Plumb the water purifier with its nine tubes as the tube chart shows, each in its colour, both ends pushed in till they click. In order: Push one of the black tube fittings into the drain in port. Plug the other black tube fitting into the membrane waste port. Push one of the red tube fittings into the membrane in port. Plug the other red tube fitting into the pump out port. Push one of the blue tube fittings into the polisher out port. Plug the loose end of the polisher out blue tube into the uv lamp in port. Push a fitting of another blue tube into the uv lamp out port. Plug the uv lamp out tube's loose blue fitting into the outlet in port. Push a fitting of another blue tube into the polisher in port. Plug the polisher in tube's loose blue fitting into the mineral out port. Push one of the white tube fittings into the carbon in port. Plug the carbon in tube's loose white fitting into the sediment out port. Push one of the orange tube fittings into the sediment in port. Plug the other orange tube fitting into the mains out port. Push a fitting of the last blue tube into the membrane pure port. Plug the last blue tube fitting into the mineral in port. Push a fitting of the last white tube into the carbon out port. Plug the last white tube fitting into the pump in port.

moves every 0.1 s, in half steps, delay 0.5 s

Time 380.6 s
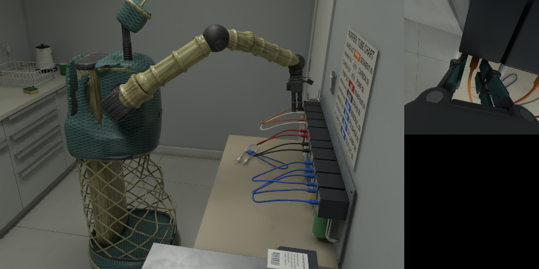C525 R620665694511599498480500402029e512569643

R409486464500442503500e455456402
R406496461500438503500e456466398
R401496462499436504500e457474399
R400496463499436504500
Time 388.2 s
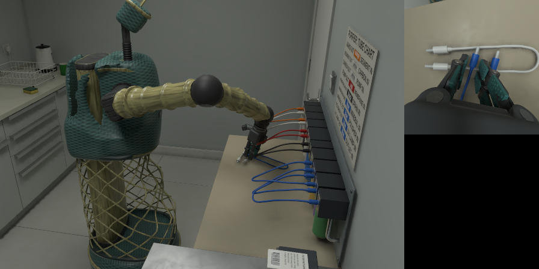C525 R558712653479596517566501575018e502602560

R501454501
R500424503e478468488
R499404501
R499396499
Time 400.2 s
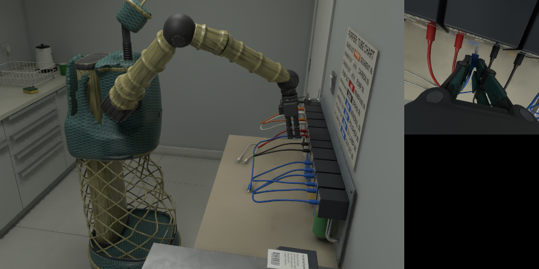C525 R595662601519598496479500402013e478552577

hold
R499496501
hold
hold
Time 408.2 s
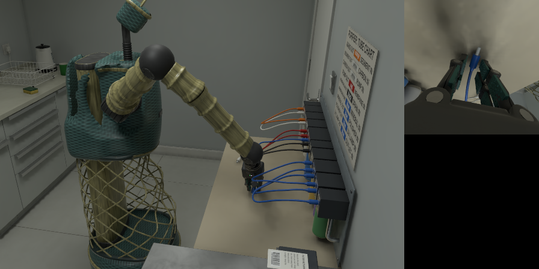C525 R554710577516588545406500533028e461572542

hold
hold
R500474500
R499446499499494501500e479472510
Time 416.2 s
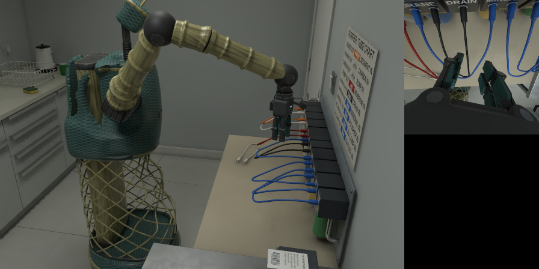C525 R571650580501600499440500420044e460545569

R459540593500558500500e507464593
R475554589500558500500e529478595
R489568583503554500500
R503576578503552500500
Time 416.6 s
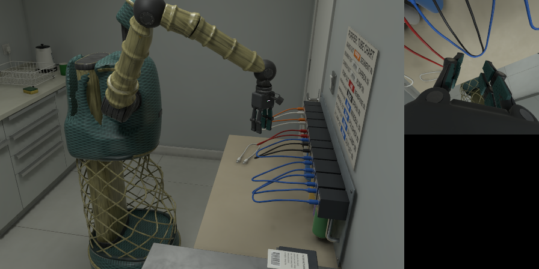C525 R556651598500600499414500449044e452532584

R512580575501550499500
R515582572500548500500
R515582572500548500500
R516584571501550499500e568536581
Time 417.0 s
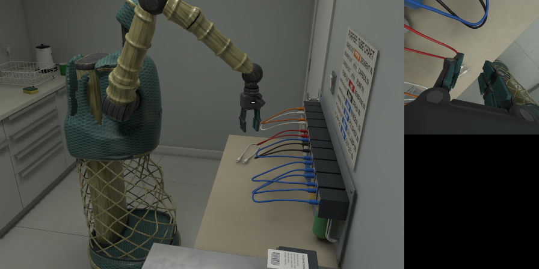C525 R549660616500600499401500486044e454527601

R515586567501548499500
R511578548501534499500
R505566526501516499500
R503542509
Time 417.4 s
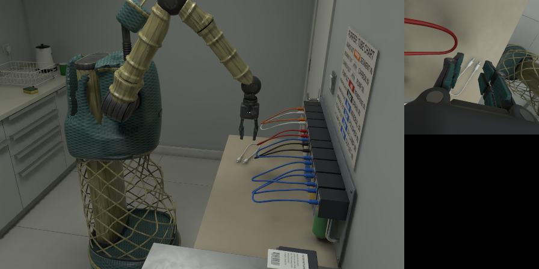C525 R552680634499600499404500529044e473531628

R501518501
hold
hold
hold
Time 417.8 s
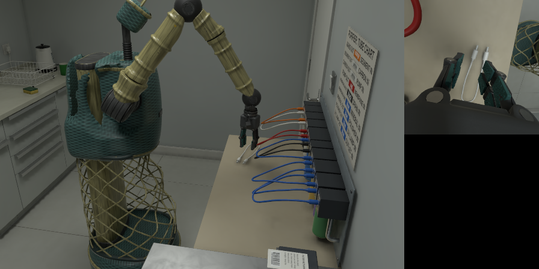C525 R554696644499600499415500552044e483538640

hold
hold
R499498499
hold
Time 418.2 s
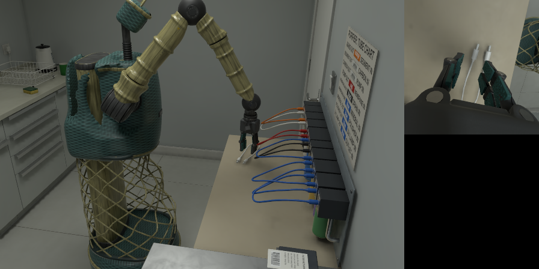C525 R554700645499600500415500552044e487542641

hold
hold
R499504501500500500484
R497520503
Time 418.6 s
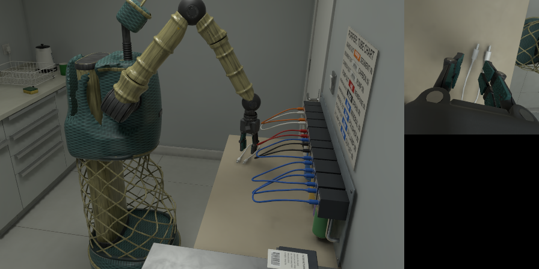C525 R554700645500600500415500552044e487542641

R496538504
R497542503501500499500
R497538503
R497528500
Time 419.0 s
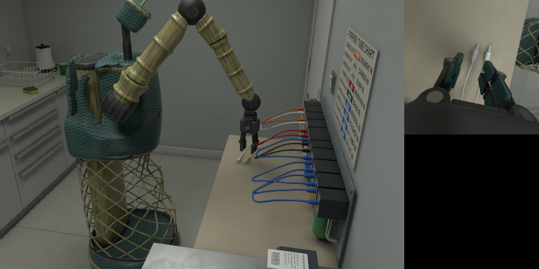C525 R554700645500600500415500552044e487541641

R499524501e516516496
R500522500e514514495
R500520500e513512499
R499512501e508508500
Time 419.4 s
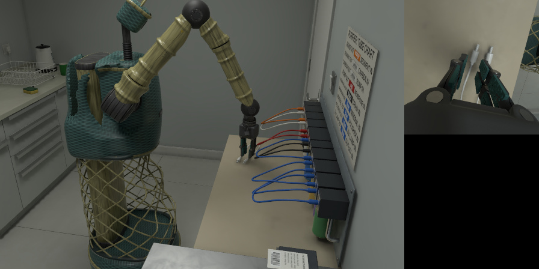C525 R553707645500600500415500552028e491545642

hold
R500498500
R500498500500500500472
hold
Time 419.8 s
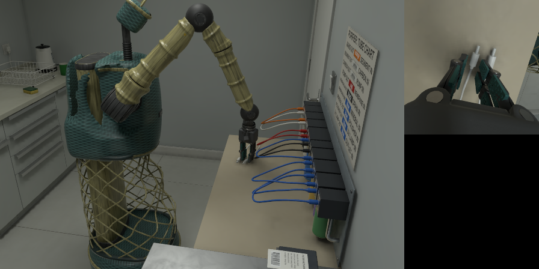C525 R553713645500600500415500552028e495549641

hold
hold
hold
hold
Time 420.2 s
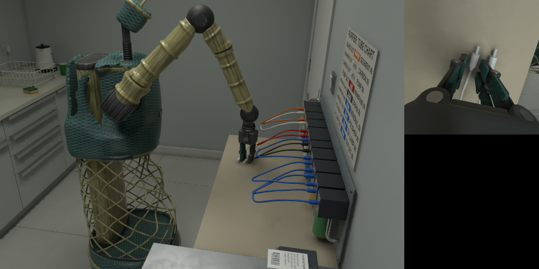C525 R553714645500600500415500552028e496549641

R501474501
R504448501500494500500
R511426506500474500500
R520414512500456500500
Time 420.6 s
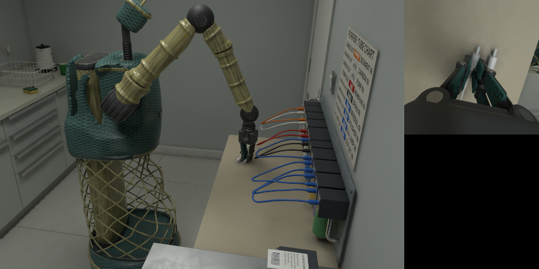C525 R553714645500600500415500552013e496549641

R527408513499446501500e455464457
R528406514499442501500
R528404514500442503500
R530404516501442501500
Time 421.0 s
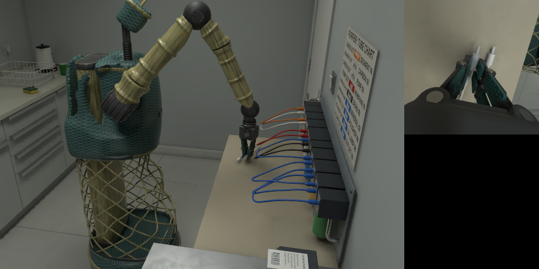C525 R554704646501600500411500545013e490544639

R530406516500442500500e471484442
R528404514500442500500
R528404514500442500500
R530406516500442500500
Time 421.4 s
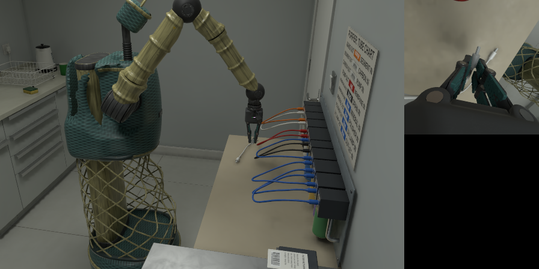C525 R560683649500600500400500503013e480537630

R529406519499442501500e494504450
R528406517500440503500e498508452
R530406516501442501500e500510460
R530406516500442500500e503512466
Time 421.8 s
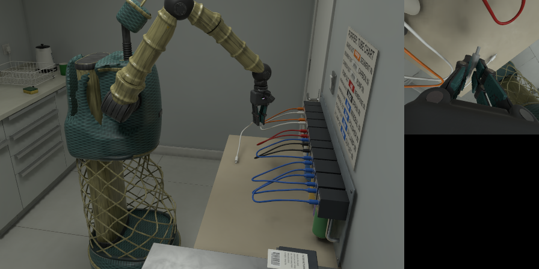C525 R566664652500600500406500465013e475534621

R530406516499442501500e507512473
R530410516500444500500e512512480
R525424514500452500500e511512489
R517444512500464500500e511510494
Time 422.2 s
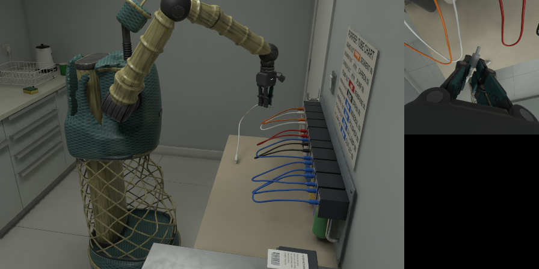C525 R573640656500600500436500423013e473535608

R507472507500482500500
R503494503
R501500501
hold
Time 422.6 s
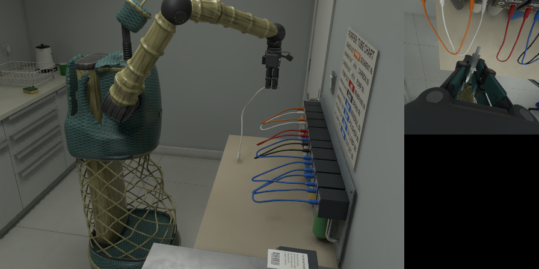C525 R579620658500600500472500404013e474537604

hold
hold
R499500501
hold
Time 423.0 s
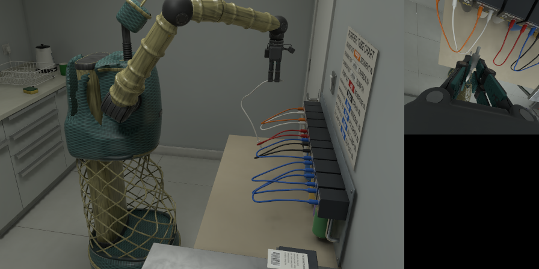C525 R581617659500600500480500402013e475538604

R500500503
hold
hold
hold
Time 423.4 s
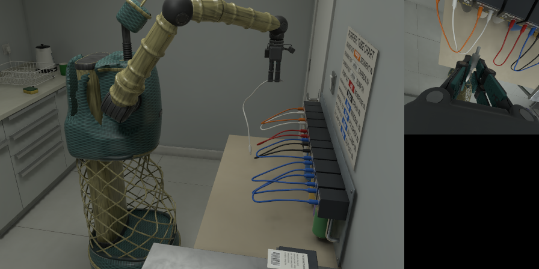C525 R580617659501600500480500402013e475538604

hold
hold
hold
hold
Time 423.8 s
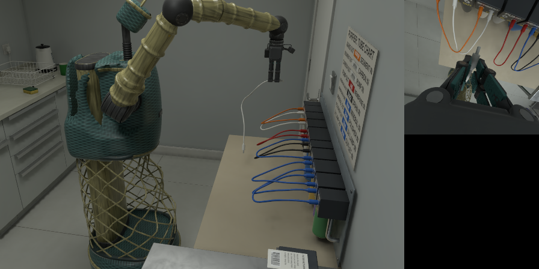C525 R581617660501600500480500402013e475538604

hold
hold
hold
hold
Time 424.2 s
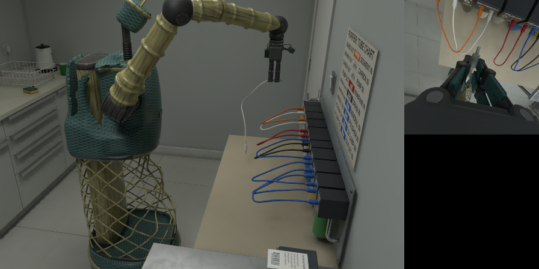C525 R581617659501600500480500402013e475538604

hold
hold
hold
hold
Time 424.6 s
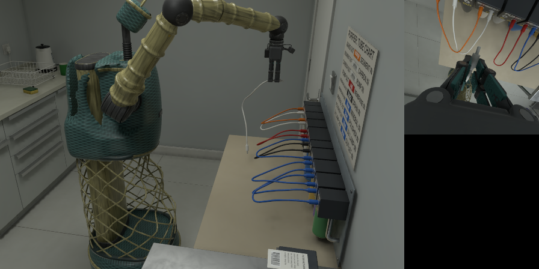C525 R580617659501600500480500402013e475538604

hold
hold
hold
hold
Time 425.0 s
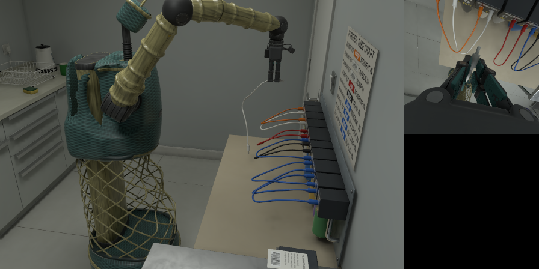C525 R580617659501600500480500402013e475538604

hold
hold
R503522509
R508548520
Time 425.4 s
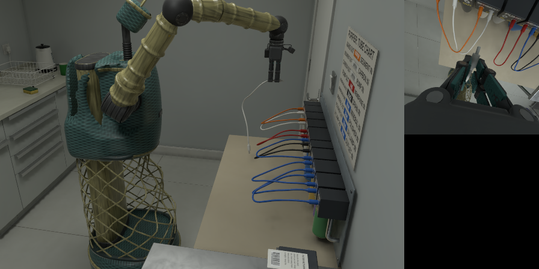C525 R580617659501600500480500402013e475538604

R511564528
R514570531e535520516
R512572530500498500500e539524515
R518570527e538526519
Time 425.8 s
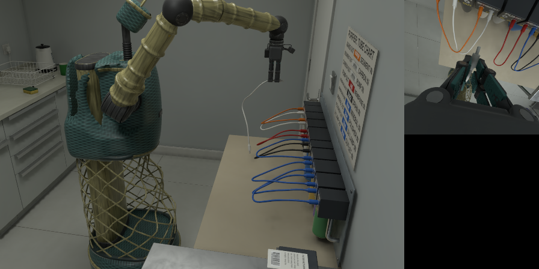C525 R581617660501600500480500402013e475538604

R534564526e546532525
R553554523500500500500e553540529
R572542514e559548529
R581536505e560554528
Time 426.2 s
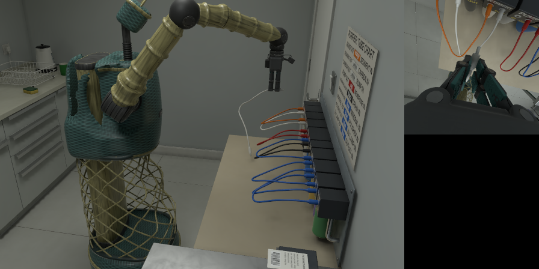C525 R583632666500600500480500402013e481541607

R569536499
R551540498
R534546498
R523552497
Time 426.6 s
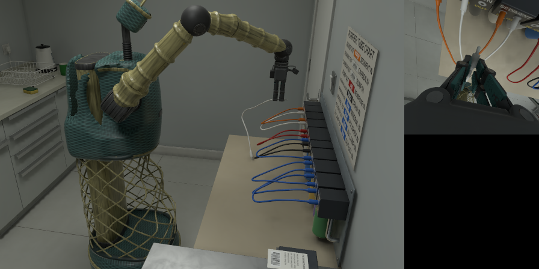C525 R595646671499600500481500402013e495551614

R517548497
R511540497
R506522497
hold
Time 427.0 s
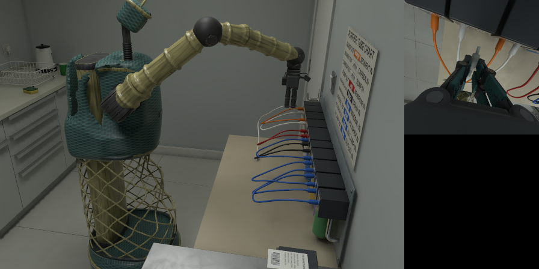C525 R607655671499600500481500402013e505561618

R499498501
hold
hold
hold
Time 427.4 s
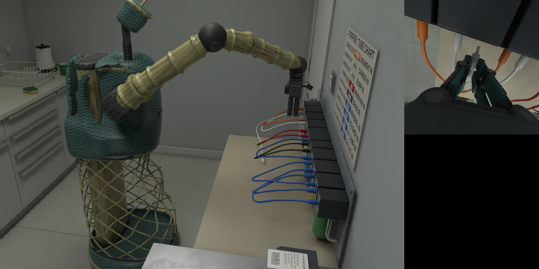C525 R610664670500600500481500402013e508565619

R504500499
R510502499e507512496
R513502499
R511500497
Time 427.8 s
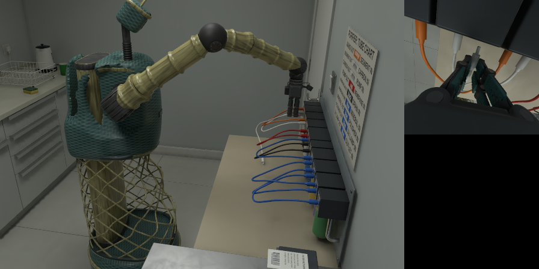C525 R610664670500600500481500402013e508565619

R511498497
R511498497
R518500496
R524500496
